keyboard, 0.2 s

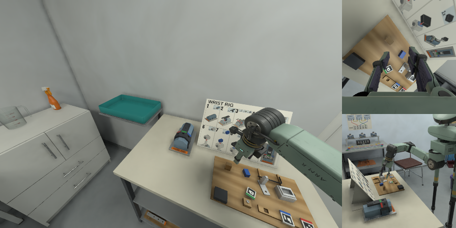R 311 425 323, 20 95 25, 85 -29 43, 47. Base. Camera 1360, 0 53 85, 100 0 0

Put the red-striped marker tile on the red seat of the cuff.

> d29 f5 s33 k3 q7 l1
